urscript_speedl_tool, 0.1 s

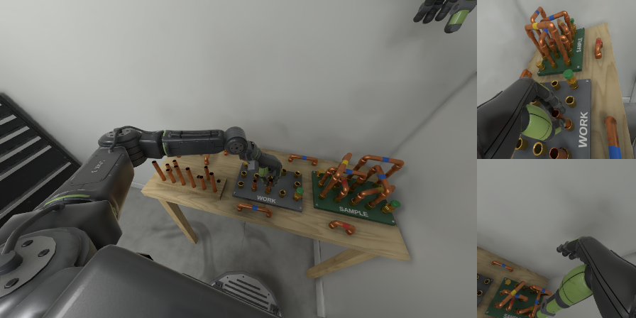R 341 38 362, 0 100 -1, 36 0 93, 96, tips 15 -12 123, 21 106 124, 4 106 125, -13 107 122, -28 104 102. L 116 489 331, 11 98 -19, -96 5 -27, 6, tips 15 -35 124, 24 -55 126, 5 -58 125, -10 -42 56, -22 -42 51. Base. Camera 560, 0 74 68, 100 0 0

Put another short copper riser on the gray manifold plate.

speedl(in_tool([0.000, 0.000, 0.000, 0.00, 0.00, 0.00]), a=5) # right
rq_move(0) # right
set_thumb([0.000, 0.000, 0.000]) # right
set_index([0.000, 0.000, 0.000]) # right
set_middle([0.000, 0.000, 0.000]) # right
set_ring([0.000, 0.000, 0.000]) # right
set_little([0.000, 0.000, 0.000]) # right
speedl(in_tool([-0.006, 0.004, 0.031, 0.00, 0.00, 0.00]), a=5) # left
rq_move(255) # left
set_thumb([0.000, 0.000, 0.000]) # left
set_index([0.000, 0.000, 0.000]) # left
set_middle([0.000, 0.000, 0.000]) # left
set_ring([0.000, 0.000, 0.000]) # left
set_little([0.000, 0.000, 0.000]) # left
set_base([0.000, 0.000, 0.00])
